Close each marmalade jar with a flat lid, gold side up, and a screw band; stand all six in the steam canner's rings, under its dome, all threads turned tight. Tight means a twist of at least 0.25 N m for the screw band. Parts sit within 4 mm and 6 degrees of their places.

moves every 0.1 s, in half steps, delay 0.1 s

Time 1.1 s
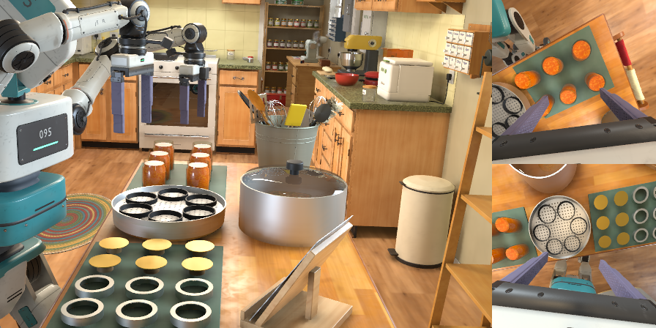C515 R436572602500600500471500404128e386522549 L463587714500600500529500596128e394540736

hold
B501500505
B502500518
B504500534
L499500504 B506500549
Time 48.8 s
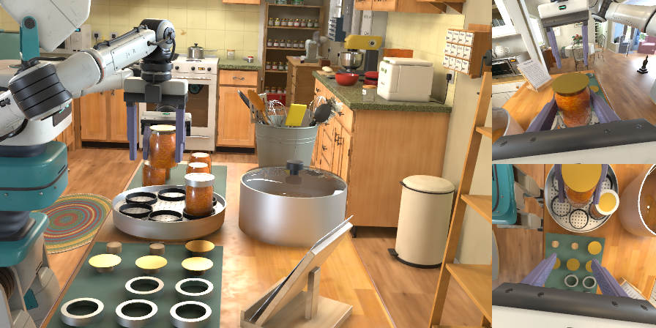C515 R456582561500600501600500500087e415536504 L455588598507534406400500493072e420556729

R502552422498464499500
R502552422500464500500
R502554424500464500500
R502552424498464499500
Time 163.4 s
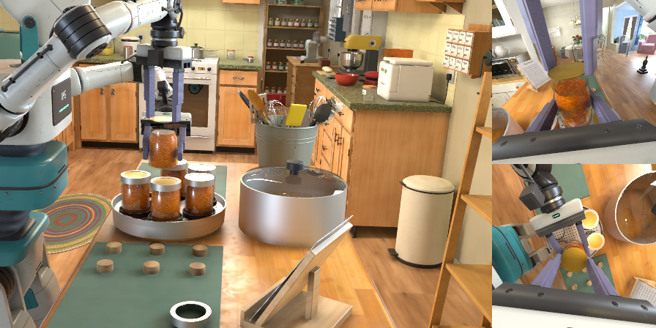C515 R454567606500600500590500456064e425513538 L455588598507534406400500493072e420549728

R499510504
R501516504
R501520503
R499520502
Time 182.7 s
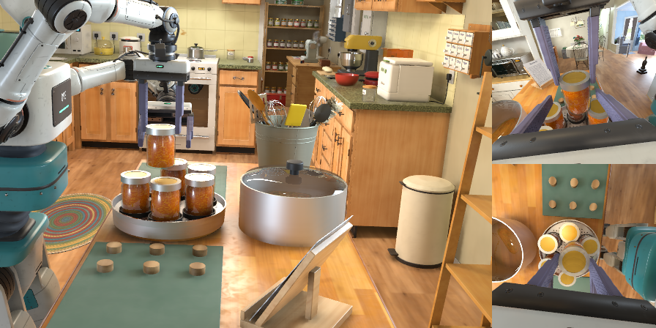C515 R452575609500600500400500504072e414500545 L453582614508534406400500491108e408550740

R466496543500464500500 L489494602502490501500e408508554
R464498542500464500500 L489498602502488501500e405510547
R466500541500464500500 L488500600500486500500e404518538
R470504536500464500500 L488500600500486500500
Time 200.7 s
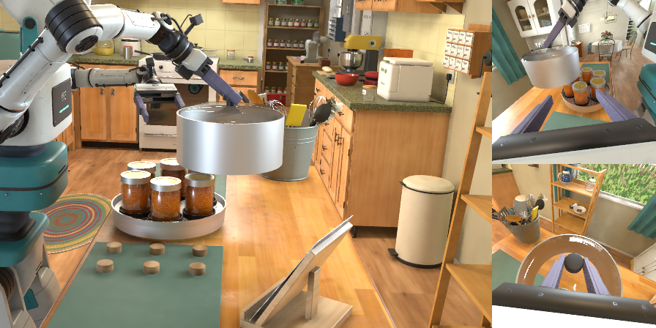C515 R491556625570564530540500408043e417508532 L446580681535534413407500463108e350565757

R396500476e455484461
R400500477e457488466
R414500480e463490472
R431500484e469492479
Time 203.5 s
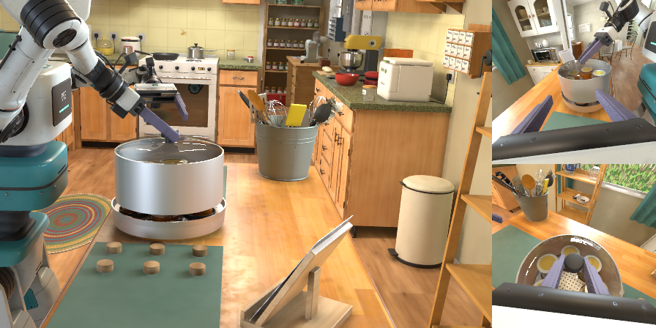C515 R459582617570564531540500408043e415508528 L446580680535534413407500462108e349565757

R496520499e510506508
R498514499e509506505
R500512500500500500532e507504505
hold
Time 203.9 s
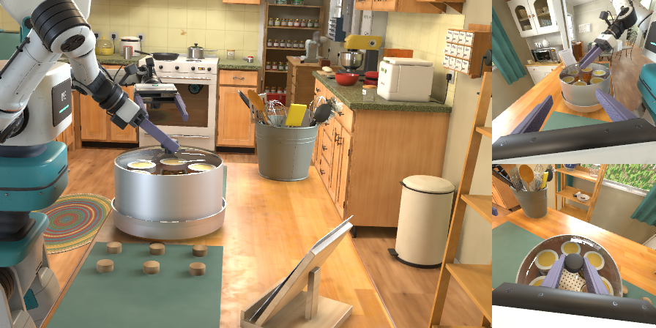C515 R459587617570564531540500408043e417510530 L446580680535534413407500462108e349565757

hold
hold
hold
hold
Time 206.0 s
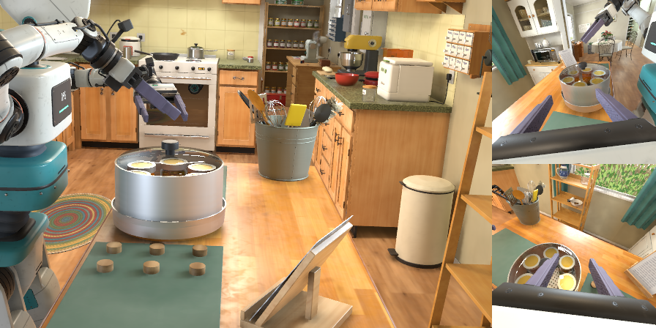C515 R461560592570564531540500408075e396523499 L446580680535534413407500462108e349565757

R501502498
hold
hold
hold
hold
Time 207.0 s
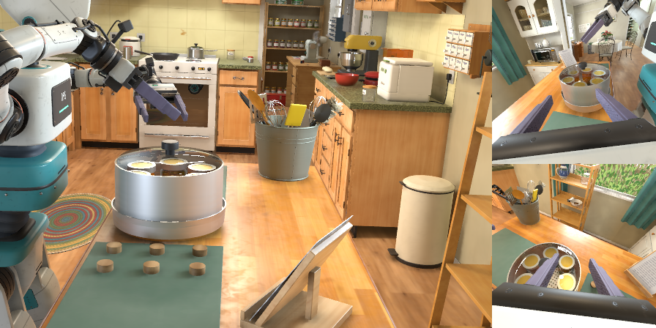C515 R461560592570564531540500408075e396523499 L446580680535534413407500462108e349565757

done
